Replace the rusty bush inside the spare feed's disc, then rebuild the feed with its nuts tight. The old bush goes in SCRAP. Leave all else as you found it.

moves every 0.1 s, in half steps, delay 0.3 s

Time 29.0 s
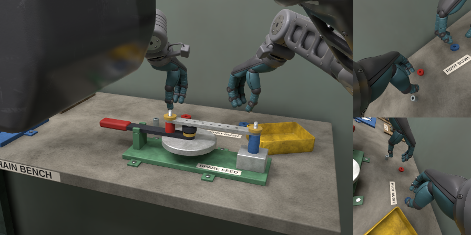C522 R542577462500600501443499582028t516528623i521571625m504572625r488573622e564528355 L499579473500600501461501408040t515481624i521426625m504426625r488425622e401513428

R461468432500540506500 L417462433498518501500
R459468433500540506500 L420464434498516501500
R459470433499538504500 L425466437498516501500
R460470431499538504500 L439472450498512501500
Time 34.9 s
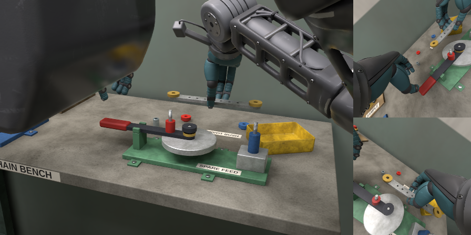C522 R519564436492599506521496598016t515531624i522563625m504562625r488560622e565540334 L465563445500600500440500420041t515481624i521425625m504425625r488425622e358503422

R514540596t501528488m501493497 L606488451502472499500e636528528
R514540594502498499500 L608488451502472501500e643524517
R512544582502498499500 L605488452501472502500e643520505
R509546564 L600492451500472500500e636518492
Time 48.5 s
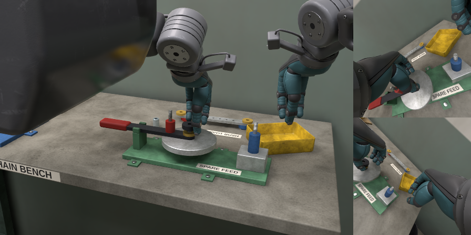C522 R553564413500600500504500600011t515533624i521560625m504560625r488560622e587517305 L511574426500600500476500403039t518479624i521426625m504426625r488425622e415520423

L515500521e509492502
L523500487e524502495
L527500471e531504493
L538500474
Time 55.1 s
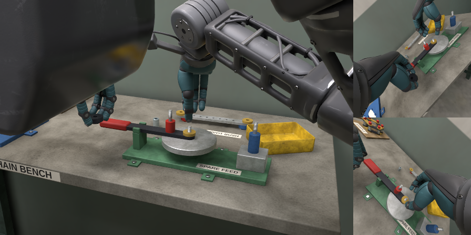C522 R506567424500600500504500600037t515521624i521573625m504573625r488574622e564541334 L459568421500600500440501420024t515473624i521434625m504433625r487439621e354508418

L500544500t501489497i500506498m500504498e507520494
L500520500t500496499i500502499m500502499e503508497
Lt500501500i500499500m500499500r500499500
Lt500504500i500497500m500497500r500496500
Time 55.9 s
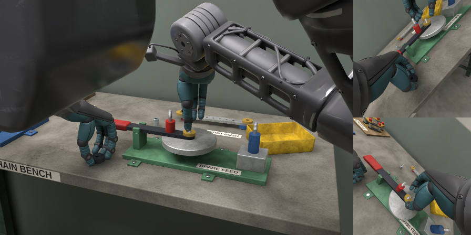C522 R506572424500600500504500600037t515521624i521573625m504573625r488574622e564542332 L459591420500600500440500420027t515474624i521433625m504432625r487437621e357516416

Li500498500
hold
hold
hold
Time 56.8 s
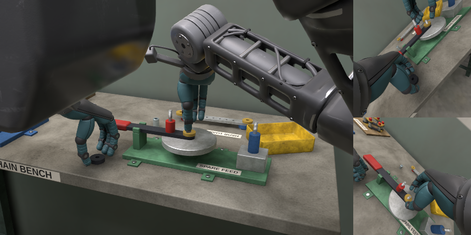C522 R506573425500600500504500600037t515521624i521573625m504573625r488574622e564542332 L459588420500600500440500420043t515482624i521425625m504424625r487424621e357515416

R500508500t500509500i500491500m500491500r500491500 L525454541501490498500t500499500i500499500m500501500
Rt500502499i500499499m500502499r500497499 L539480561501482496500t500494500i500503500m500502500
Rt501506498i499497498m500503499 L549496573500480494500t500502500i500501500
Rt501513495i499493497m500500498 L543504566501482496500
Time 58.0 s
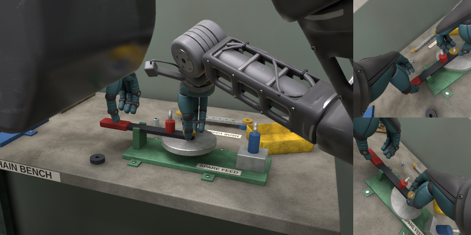C522 R506578425500600500504500600020t515531623i521567626m504566625r488562621e563543330 L471573438505600501454503412040t515481624i521426625m504426625r487425621e365512423

R498502499t500512497i500490498m500496499
Rt500514496i500489497m500496498
hold
Ri499489497
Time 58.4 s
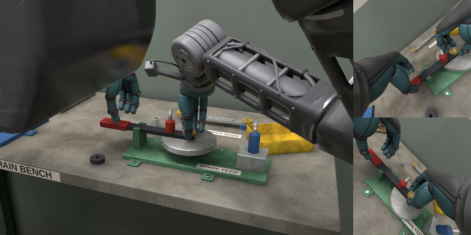C522 R506578425500600500504500600020t516531623i521567625m504565625r488561621e563543330 L471573438505600501454503412040t515481624i521426625m504426625r487425621e365512423

hold
hold
R498484499
R498464499
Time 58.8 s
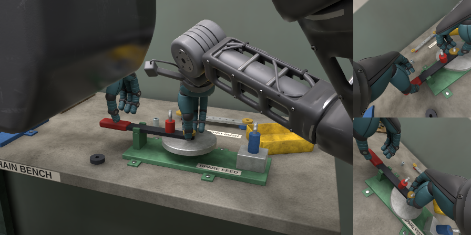C522 R506578425500600500504500600019t515531624i521566625m504565625r488560621e563543330 L471573438505600501453503412040t515481624i521426625m504426625r487425621e365512423

R500442500
R504432501t501508498i500494498m500496499
R516434497
R531448491e527476500
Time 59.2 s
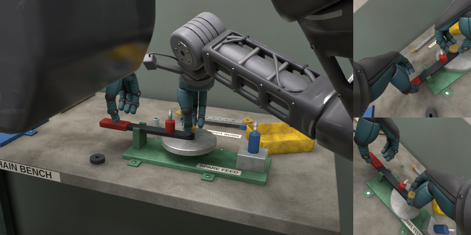C522 R506574424500600500504500600018t515532623i521565625m504566625r488560621e563543331 L471573438505600501453503412040t515481624i521426625m504426625r487425621e365512423

R557470481e543468470 Le501494504
R579488472
R594498465
R596502465
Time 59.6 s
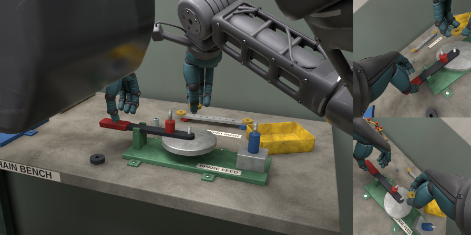C522 R510562423500600500504500600019t515531624i521565625m503565625r488560621e566540333 L470573438505600501454503412040t515481624i521426625m504426625r487425621e365512423

R589502469
R578504474
R553512482
R528520489
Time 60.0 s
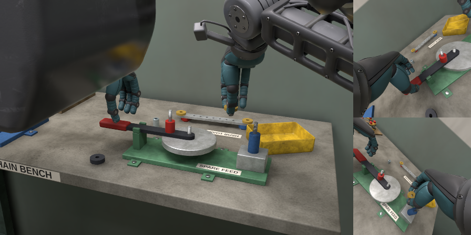C522 R528561417500600500504500600019t515531624i521565625m503565625r488560621e577531320 L471573438505600501453503412040t515481624i521426625m504426625r487425621e365511423

R509518495
hold
hold
hold
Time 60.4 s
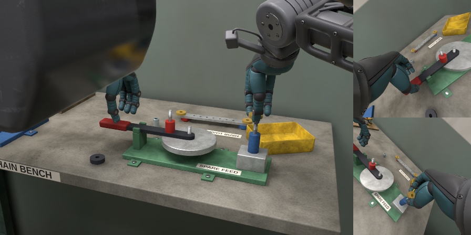C522 R537564413500600500504500600019t515531624i521565625m503565625r488560621e583524311 L471573438505600501453503412040t515481624i521426625m504426625r487425621e365511423

hold
R500502500
R502504499
R501508498
R501508498
R499506498
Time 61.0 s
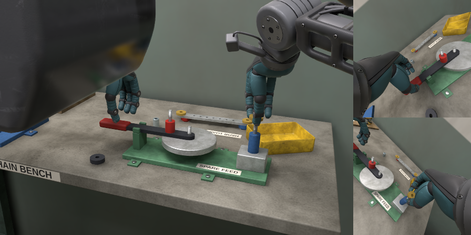C522 R538564413500600500504500600019t515531624i521565625m503565625r488560621e583524310 L471573438505600501453503412040t515481624i521426625m504426625r487425621e365511423

R500506500
R500506500
R500506500
R500506500
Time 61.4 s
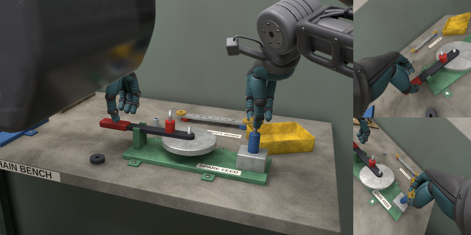C522 R538566413500600500504500600019t515531624i521565625m503565625r488560621e583524309 L471573438505600501453503412040t515481624i521426625m504426625r487425621e365511423

hold
hold
R500500500
hold
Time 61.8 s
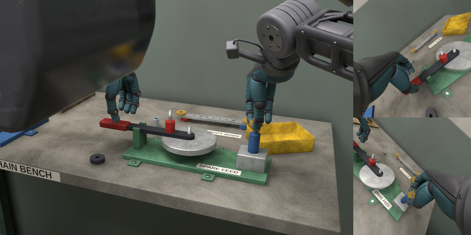C522 R538567413500600500504500600019t515531624i521565625m503565625r488560621e582525309 L471573438505600501453503412040t515481624i521426625m504426625r487425621e365511423

hold
R500510500
R500518500
R500522500
R500520500t501507498i499496499m501497499
R500512500t500502500i500499500m500499500
Rt500499500i500501500m500501500r500501500
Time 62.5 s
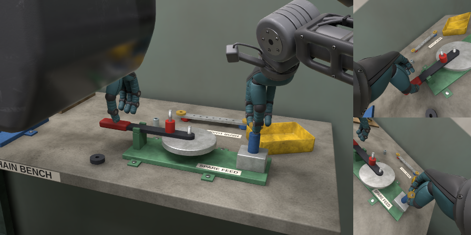C522 R538569413500600500504500600019t515531624i521565625m503565625r488560621e582525309 L471573438505600501453503412040t515481624i521426625m504426625r487425621e365511423

Rt500497500i500503500m500503500r500504500
Rt500495500i500505500m500505500r500506500
Rt500491500i500508500m500508500r500512500
Rt500493500i500505500m500505500
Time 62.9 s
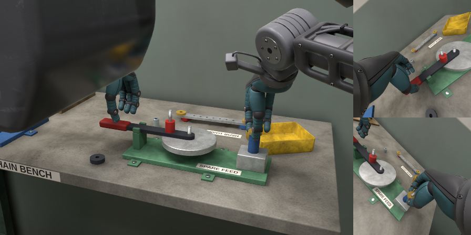C522 R538572413500600500504500600021t515530624i521566625m503566625r488561621e581526308 L471573438505600501453503412040t515481624i521426625m504426625r487425621e365511423

hold
hold
hold
R500478500 L500514500
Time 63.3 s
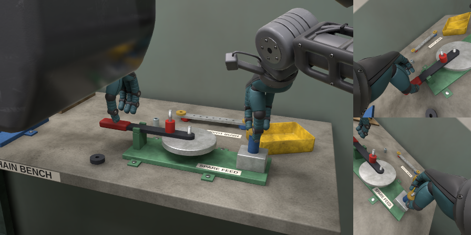C522 R538572413500600500504500600036t515522624i521573625m503573625r488572621e581526308 L471573438505600501453503412040t515481624i521426625m504426625r487425621e365511423

R502458499 L500528500
R517446501 L500536500
R536454502 L500530500t500496500i500504500m500505500r500505500
R559470503 L500518500
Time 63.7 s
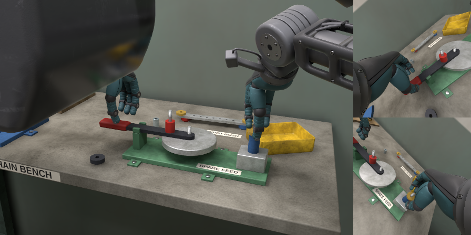C522 R538569413500600501504499600037t515521624i521573625m504574625r488574621e582526309 L470574438505600501454503412040t515481624i521426625m504426625r487425621e366511423

R572490503 L500508500t500496500i500504500m500505500r500505500
R561510500498500501500 Lt500496500i500504500m500505500r500505500
R536518502 Li500504500m500505500r500505500
R513516500 Lt500497500i500504500m500505500r500505500
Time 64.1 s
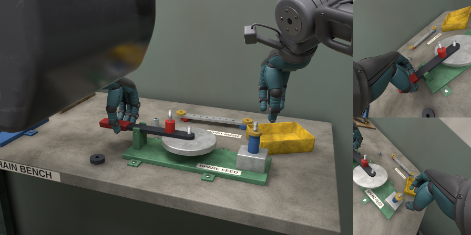C522 R546561413500600500504500600037t515521624i521573625m504574625r488574621e585520308 L470579438505600501454503412032t515477624i521430625m504430625r487430621e366514422

Lt500496500i500499500m500505500r500505500
Lt500501500m500505500r500505500
R500500500 Lt500491498i499506499m500503499
Lt503471490i499517495m501508496
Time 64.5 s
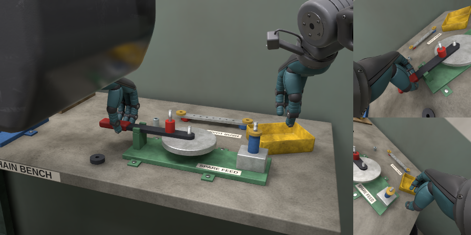C522 R553564413500600500504500600037t515521624i521573625m504574625r488574621e587516305 L470579438505600501454503412025t515475624i521433625m504436626r487436621e366514422

Lt505454477i499526490m501513493
L500500500499500498500t506452473i499528488m501515492r501508497
L500496500495500491500t506452473i499530487m500517492
L498492501492500486500
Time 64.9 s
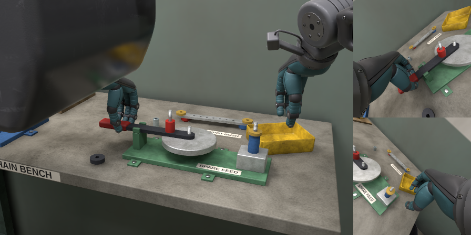C522 R553564413500600500504500600037t515521624i521573625m504574625r488574621e587516305 L470579438505600501453503412022t516472624i521435625m504437625r487439622e366514422

L499488502492500488500
L499484502t506452472
L500486500
hold
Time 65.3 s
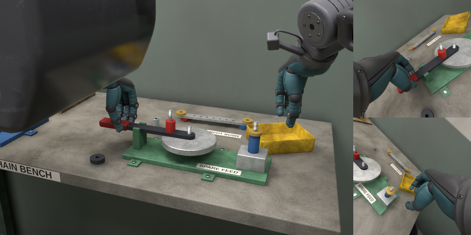C522 R553564413500600500504500600037t515521624i521573625m504574625r488574621e587516305 L470579438511599498453503412020t516471624i520435625m503438625r488440621e364513421

L500494500
hold
hold
hold
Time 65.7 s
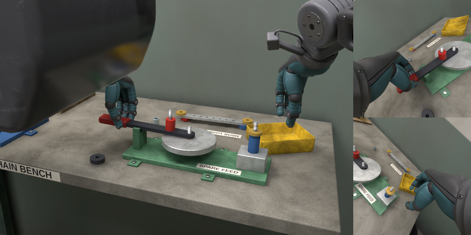C522 R553564413500600500504500600037t515521624i521573625m504574625r488574621e587516305 L470577438512599497453503412020t516471624i520435625m502438625r488440621e362513421

hold
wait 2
L501500502
L501500504
hold
